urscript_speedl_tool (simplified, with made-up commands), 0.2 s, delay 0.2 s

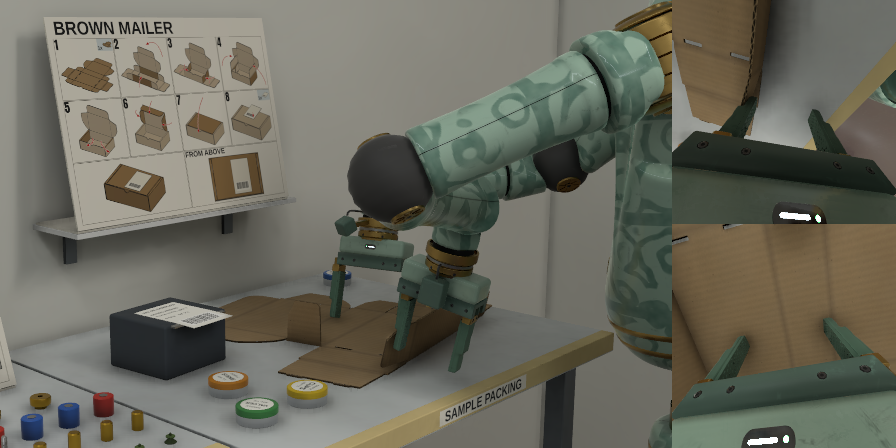R 54 463 1659, -12 97 -23, -89 0 46, 104. L 127 444 1410, -19 98 10, 85 22 -47, 73. Base. Camera 1280, 0 19 98, 100 -1 0

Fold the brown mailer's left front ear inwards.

right: speedl(in_tool([0.000, 0.000, 0.000, 0.00, 0.00, 0.00]), a=5)
right: rq_move(12)
left: speedl(in_tool([0.038, -0.063, 0.007, -0.22, 0.03, 0.00]), a=5)
left: rq_move(60)
set_base([0.000, 0.000, 0.00])
